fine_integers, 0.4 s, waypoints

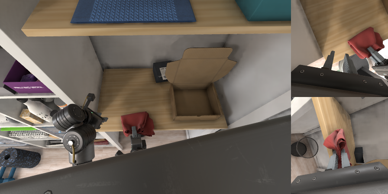R 342 -2 27, 93 -2 -38, 37 -8 92, 12. L 413 135 108, 29 -31 -91, -73 -69 0, 32. Base. Head -13 60. Camera 135 -15 740, 47 -11 -87, -22 -98 0
34168,-233,2661,15638,14225,10302,1170,41292,13533,10816,26724,-11513,5882,3156,0,0,0,-2215,10515

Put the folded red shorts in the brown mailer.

34978,-706,5693,15924,14723,10371,601,41294,13509,10820,26726,-11513,5882,3156,1,-1,3,-2203,10515
